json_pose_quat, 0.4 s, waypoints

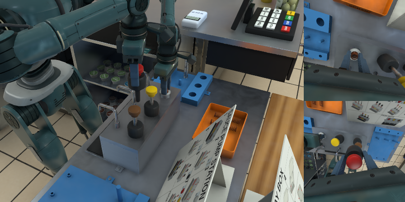R 456 -79 1131, 0 -1 -100, 39 -92 0, 51. L 457 121 950, 0 -1 -100, 4 -100 1, 22. Base. Camera 790 -630 1567, -36 69 -63, 89 45 -1
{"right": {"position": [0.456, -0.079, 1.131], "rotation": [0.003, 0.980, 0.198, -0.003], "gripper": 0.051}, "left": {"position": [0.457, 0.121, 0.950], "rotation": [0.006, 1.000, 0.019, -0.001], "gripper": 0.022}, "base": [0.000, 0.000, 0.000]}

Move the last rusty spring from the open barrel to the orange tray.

{"right": {"position": [0.456, -0.079, 1.132], "rotation": [0.004, 0.980, 0.199, -0.003], "gripper": 0.042}, "left": {"position": [0.456, 0.121, 0.959], "gripper": 0.017}}
